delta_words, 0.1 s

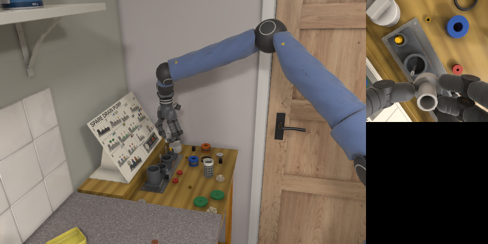R -96 642 1263, 0 100 -1, 66 -1 -75, 27, tips 0 -27 158, 15 24 160, -15 23 160. Base. Camera 795, -2 40 92, 100 4 0

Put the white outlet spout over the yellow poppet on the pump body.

R left 1 down 19 away 50 tipaway 1 cw 3 close 15t500505498i500496499m500495498 B500500500
